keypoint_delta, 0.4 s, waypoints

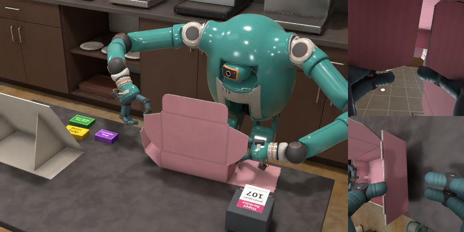R -114 792 1408, 41 67 -62, -69 67 27, 47, tips 0 -33 130, 12 32 131, -12 32 131. L 199 830 1283, -91 18 37, -36 9 -93, 28, tips 0 23 129, 12 -22 131, -12 -22 131. Base. Camera 910, 1 48 88, 100 -1 0

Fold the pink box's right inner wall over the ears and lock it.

R500519505500492495510490492t500500500i500500500m500500500 L502507500501496505498498496t500501500i500502499m500500499 B500500500
